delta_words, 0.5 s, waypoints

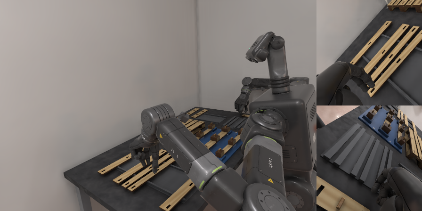R 540 484 1339, 0 100 0, -69 0 -73, 27, tips 16 18 106, 16 76 108, 6 43 74, -10 40 66, -21 39 59. L -59 373 612, 0 100 0, 53 0 -85, 41, tips 15 -19 125, 24 -75 126, 6 -75 126, -10 -40 66, -21 -39 60. Base. Camera 502, -2 27 96, 100 8 0

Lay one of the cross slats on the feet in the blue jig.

R right 68 up 7 near 41 open 1t500500500i500500500m500500500r500500500l499500500 L right 1 near 1 open 1t500500500i500500500m500500500r500500500l500500500 B500500500
